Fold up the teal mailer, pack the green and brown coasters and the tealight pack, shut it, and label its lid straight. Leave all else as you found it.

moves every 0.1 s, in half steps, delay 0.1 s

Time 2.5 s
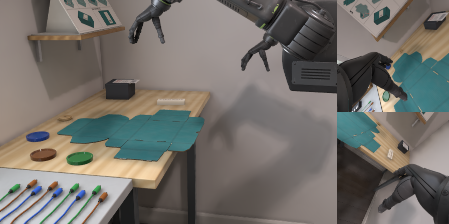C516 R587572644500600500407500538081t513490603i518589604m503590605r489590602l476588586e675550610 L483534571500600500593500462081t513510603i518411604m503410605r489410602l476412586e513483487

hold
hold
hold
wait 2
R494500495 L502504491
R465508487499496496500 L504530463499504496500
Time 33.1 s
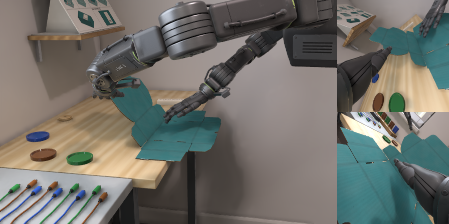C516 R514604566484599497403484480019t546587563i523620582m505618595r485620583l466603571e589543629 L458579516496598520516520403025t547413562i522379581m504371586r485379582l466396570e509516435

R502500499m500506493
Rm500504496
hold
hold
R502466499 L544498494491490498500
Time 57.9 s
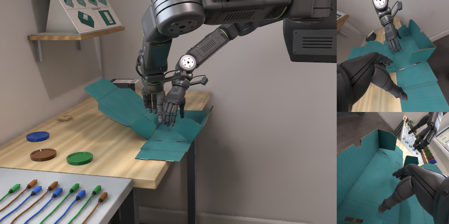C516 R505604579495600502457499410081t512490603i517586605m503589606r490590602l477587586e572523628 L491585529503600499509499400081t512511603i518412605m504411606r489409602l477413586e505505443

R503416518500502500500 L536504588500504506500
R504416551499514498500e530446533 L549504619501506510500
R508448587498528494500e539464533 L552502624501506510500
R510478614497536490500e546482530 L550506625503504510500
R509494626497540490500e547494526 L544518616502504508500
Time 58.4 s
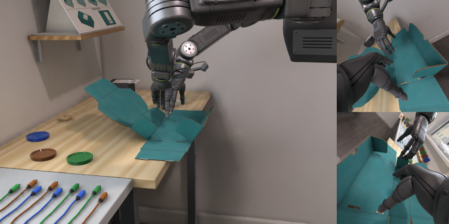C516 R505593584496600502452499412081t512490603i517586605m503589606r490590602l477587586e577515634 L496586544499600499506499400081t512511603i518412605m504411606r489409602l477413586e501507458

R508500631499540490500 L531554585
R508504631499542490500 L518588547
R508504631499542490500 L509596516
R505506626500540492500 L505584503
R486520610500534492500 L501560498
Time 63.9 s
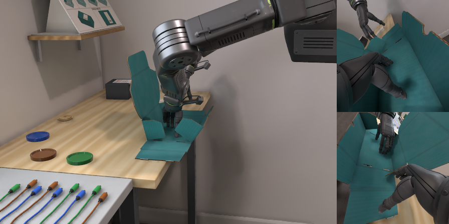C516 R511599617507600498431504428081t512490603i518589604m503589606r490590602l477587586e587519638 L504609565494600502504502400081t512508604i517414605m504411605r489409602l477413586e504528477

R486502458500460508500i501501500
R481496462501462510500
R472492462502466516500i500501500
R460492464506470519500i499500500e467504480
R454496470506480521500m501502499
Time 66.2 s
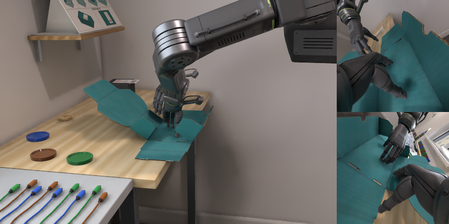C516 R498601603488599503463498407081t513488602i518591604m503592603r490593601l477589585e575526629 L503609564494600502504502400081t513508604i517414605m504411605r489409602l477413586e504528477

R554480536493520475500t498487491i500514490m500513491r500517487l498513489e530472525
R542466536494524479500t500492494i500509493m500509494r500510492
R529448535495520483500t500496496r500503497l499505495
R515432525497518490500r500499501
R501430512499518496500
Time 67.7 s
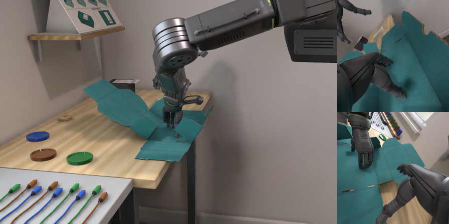C516 R503582607497600498411497454081t513472591i518607592m503608594r490608590l475603572e587504639 L504609564494600502504502400081t512508604i517413605m504411605r489409602l477413586e503527477

R485494477499542504500e496514499 Le502504506
R484494480500542506500
R484494482500544506500
R485494485500544506500
R485496485500544506500
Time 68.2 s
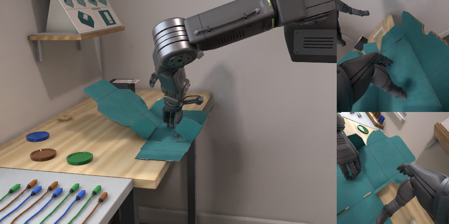C516 R499580602494600499401494485081t513472591i518607592m503608594r490608590l475603572e586507639 L504609564494600502504502400081t512508604i517413605m504411605r489409602l477413586e503527477

R487500485500542506500
R484512482500536506500
R481526478499528504500
R485524484501516502500
hold
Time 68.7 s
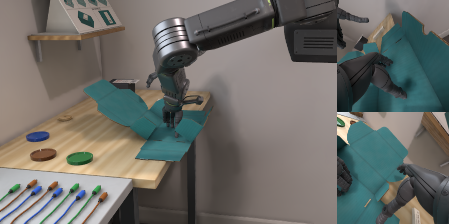C516 R496583599490599501401490513081t513472591i518607592m503608594r490608590l475603572e582515637 L504609564494600502504502400081t512508604i517413605m504411605r489409602l477413586e503527477

hold
hold
R502500499500500500500i501493506m500494507r499494507l495497503
Rm500489507r499490508l499491509
Ri500482508m500483506r499481508l501493507
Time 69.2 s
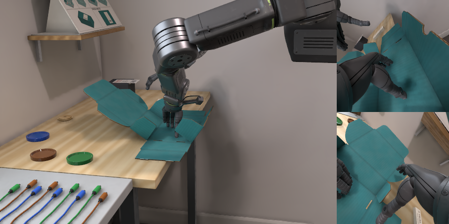C516 R495584598490599502402489515081t513472591i518604595m503605597r489606593l472602574e581516636 L504609564494600502504502400081t513508604i517413605m504411605r489409602l477413586e503527477

Ri500481507m500480504r500481507l501494506
Ri499481505m500483503r500480505l499485510
Ri500483503m500486503r501481502l498484509
Ri499485502m500487502r501485501l500484508
Rm500489502l503484505
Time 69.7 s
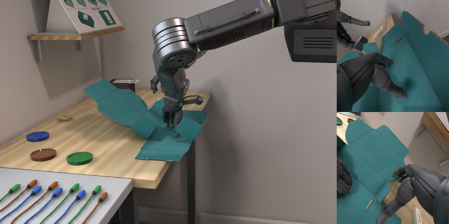C516 R495584598490599502402489515081t513472591i518577604m503579604r489575602l472582589e581516636 L504609564494600502504502400081t513508604i517413605m504411605r489409602l477413586e503527477

Rr500497500l504484503
hold
Rl502492500
Rl501495500
R499500498
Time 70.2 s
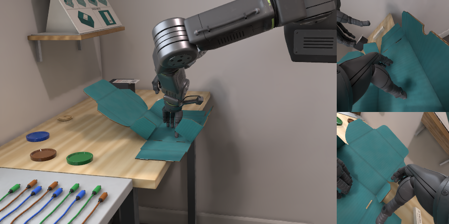C516 R495584599490599502402489515081t513471591i517570605m503570605r489570602l476563592e581516636 L504609564494600502504502400081t513508604i517413605m504411605r489409602l477413586e503527477

R498502499
R492514502500496500500
R487526506500494500500
R489534505500494500500
R491536505501496502500e491514492
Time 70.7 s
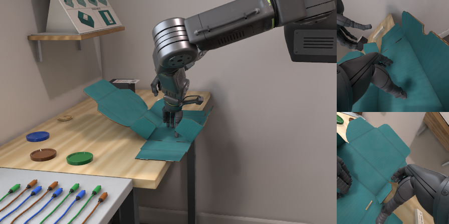C516 R494587599490599501401490513081t513472591i517570605m503570605r489570602l476561592e580517635 L504609564494600502504502400081t513508604i517413605m504411605r489409602l477413586e503527477

R496536501
R498538499
R501542498501502502500
R503546495500506500500
R508544491498508492500
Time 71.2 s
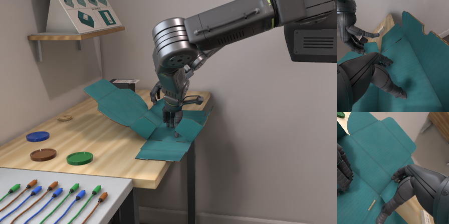C516 R493595599489599501401489512081t513472591i517570605m503570605r489570602l476561592e579522633 L504609564494600502504502400081t513508604i517413605m504411605r489409602l477413586e503527477

R515540487498510484500
R523528487497510474500r501500500
R532516487494510464500
R537506485492508459500m499498499r502499501e470468490
R540500486491506455500e473466491
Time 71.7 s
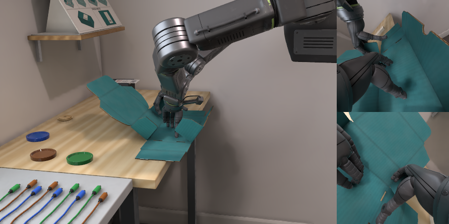C516 R498602597506600499402506519081t513472591i517570605m504571605r490571602l476561592e576524631 L504609564494600502504502400081t513508604i517413605m504411605r489409602l477413586e503527477

R540496488491502455500m498497499r502498501
R539496491491500455500m497496500r501498500
R539496491491500455500m497496501r500498499
R539498491491500453500r499498498
R543502490491500453500m497497501r499498497
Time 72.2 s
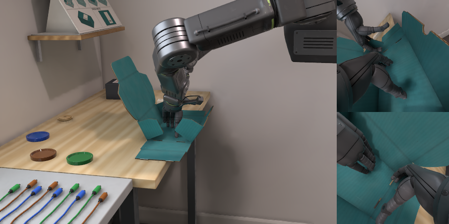C516 R508601594538592492410539519081t513472591i517570605m503569605r490571603l476561592e571518629 L503609564494600502504502400081t513508604i517413605m504411605r489409602l477413586e503527477

R545504489489502455500m498499501r500497497
R542508486490504459500m499500500r501496499
R538514487492506465500m501501500r503495501
R526520490496506478500m502502499r504495503
R513526494m503502498r504494503
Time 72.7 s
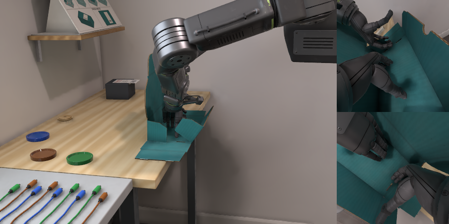C516 R517602592563576486425565516081t513472591i517570605m502569606r489569600l476561592e567520625 L503609564494600502504502400081t513508604i517413605m504411605r489409602l477413586e503527477

R505520496r503497503
R504514499499500498500m501501498r502502502
Rm499501500r501506500
Ri501501501m498502502r500508498
Ri501502501m496502503r499508496
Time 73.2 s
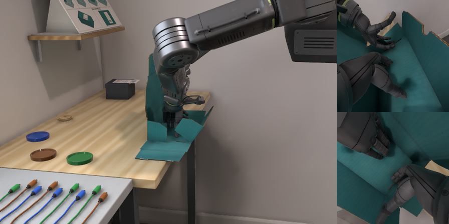C516 R518604591565574486428567518081t513472591i517569605m505569604r491569604l476561592e566522624 L504609564494600502504502400081t512507604i517413605m504411605r489409602l477413586e503527477

Ri502504501m495501503r498508496 L501506496
Ri502505500m495502503r498506496 L499470488
L496428478
L494394466t500502500m500501500r500501500
L496388451t500502500m500500499
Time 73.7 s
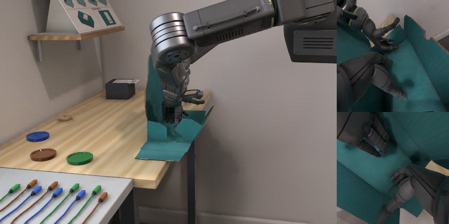C516 R518604591565574485428567517081t513472591i519567606m502567607r488576599l476561592e567522624 L503602562494600501505501400081t513509604i517413605m503410605r489409602l477413586e502523475

L497396438500498500500m500500499
L499412432500494500500i500498499m500499500e500436419
L503436439504482499500e507466423
L507460450506470498500
L511476457508460500500
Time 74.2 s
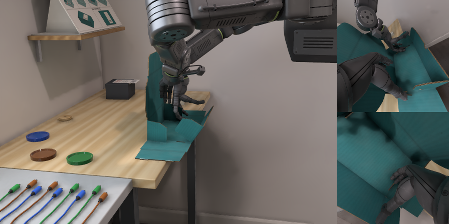C516 R518604591565574484428567517081t513472591i519568606m501567607r488576599l476561592e567522624 L502583550494600502509503400081t513510603i517414605m503410605r489410602l477413586e501510458

Ri498503499m504505497 L511482459508458500500
Ri497505499m506509496 L511484457511458501500
Ri496507499m508508496 L511486457511458501500
Ri497508499m506510497 L511486457511458501500
Ri499509500m503511500 L511486459509458502500
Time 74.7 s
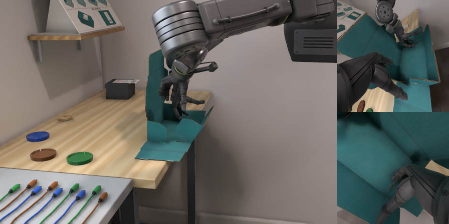C516 R518604591565574485428567518081t513472591i516569605m507569602r488577598l476561592e567522624 L505578539492599508542511410081t513510603i517414605m503410605r489410602l477413586e506516444

Ri500509501m498509503 L510488462509458502500
L505494465511460501500
Ri502501500m495499503 L489506476508468500500e510514485
Ri504501500m493496503r501498501 L470516484504478501500
Ri505502500m493494503r501497502 L454520492
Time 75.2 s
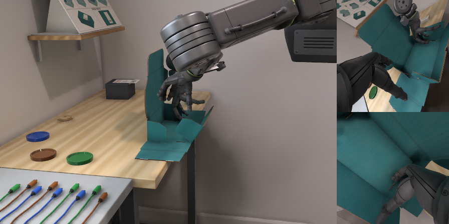C516 R518604591565574485428567517081t513472591i517569605m505569605r488577598l476561592e566522624 L505577532488599512567517427081t513510603i517414605m503410605r489410602l477413586e510522437

Ri504504500m494497503 L445518495
Ri502506500m496501501 L441510496500498500500
Ri499509500m499506500 L441502498
L441496506
L444496516r500499500
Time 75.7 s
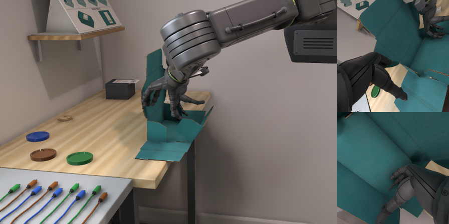C516 R518604591565575484427567517081t513472591i520568605m501566607r488575600l476561592e567522625 L492580531488599512569517430081t513510603i517414605m503410605r490411602l477413586e510521436

Ri496503500m504506497 L463498515
Ri494503500m507508496 L482498509r500497500
Ri493505500m508508496
Ri495507499m506510497
Ri498509499m502511501r501499501 Lr499498499
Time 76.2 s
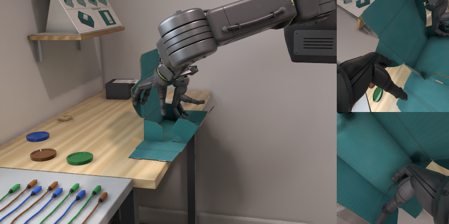C516 R518604591565574484428567517081t513472591i515568605m506569602r489574600l476561592e567522624 L486580533488599512569517430081t513510603i517414605m503410605r490411603l477413586e509520438

Ri501511499m498508503r501497502
hold
Ri505502501m494496503r501497501 L499500502
Ri506502501m493494503r501497501 L499502502r500498499
Ri507502501m494493503r501497501 Le497494505
Ri505504501m495497502r501497501
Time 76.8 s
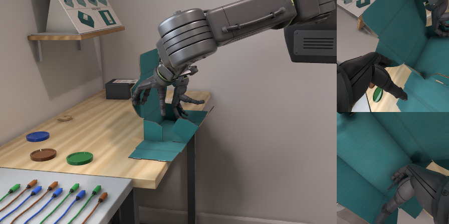C516 R518604591565574485428567517081t513472591i519568605m502567606r490571603l476561592e567522624 L485580533488599512569517430081t513510603i517414605m503410605r489410602l477413586e509520438

Ri502507500m496501501
Ri497510499m498505499
hold
L520500496
L553502489502500499500
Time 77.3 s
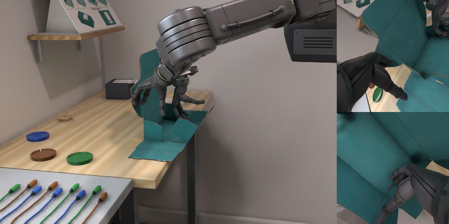C516 R518605591565574484428567517081t513472591i520568605m502567606r489570603l476561592e567522625 L486580533488598512569517430081t513510603i517414605m503410605r490410602l477413586e509519438

L580502489506494492500
L587502498514486483500r500500501
L581502508520480476500r500501501
L577502515523476471500e507528502
Ri497502500m503505499 L576502518522476469500
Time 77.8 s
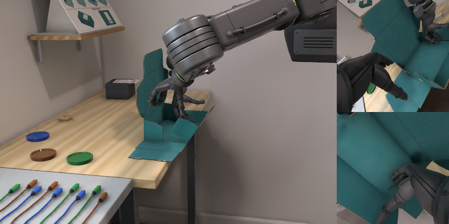C516 R518604591565574484428567517081t513472591i519568605m502567606r489570603l476561592e567522624 L501580532495598519575516436081t513510603i517414605m503410605r490409602l477413586e512524435

Ri496504501m506507499 L576502518522476469500r500501500
Ri495505501m507509499 L574502518523476471500
Ri496507500m506511499 L571502517525476470500
Ri498510500m503512500 L567512514521478473500
Ri500512499m499513501 L560526514518480476500
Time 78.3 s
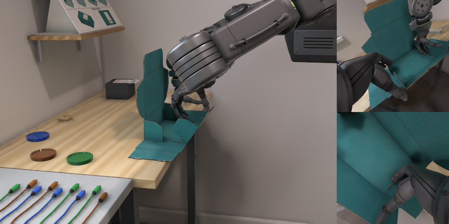C516 R518604591565574484428567518081t513472591i516567606m506569604r490569604l476561592e567522624 L518580536512592537589507454081t513510603i517414605m503410605r490410602l477413586e514532437

L547532511512486484500
L527522507e508522506
Ri503502500m496500501
Ri504503499m494499502
Ri506504499m493499502
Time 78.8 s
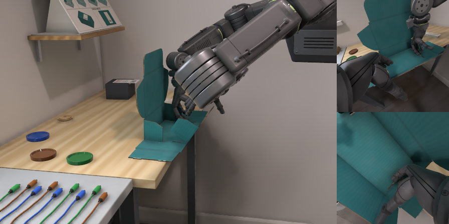C516 R518604591566574485428567517081t513472591i516568605m506570604r490568604l476561592e566522624 L527585538518587546593500464081t513510603i517414605m503410605r490410602l477413586e517540438

Ri505506499m492502502
Ri503507500m493505502 L498504501500502500500
Ri499508501m495508501 L492514500500504500500
L485524498500506500500
L482528497500508500500
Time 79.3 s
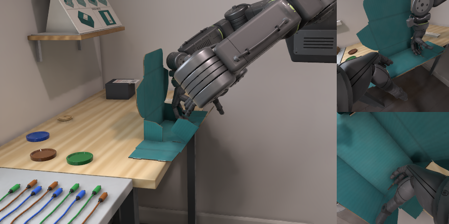C516 R518605591565574484428567517081t513472591i521569604m501567606r490568604l476561592e567522624 L527585538518587546593500463081t513510603i517414605m503410605r490410602l477413586e517540438

R504510501i494502500m504505498 L480526497500508500500
Ri492502500m506506497 L479524498
Ri492503500m508508496 L476522503r498505502
Ri494506500m506510498 L473520506r497509503
Ri498508500m503512501 L472518510r497512504
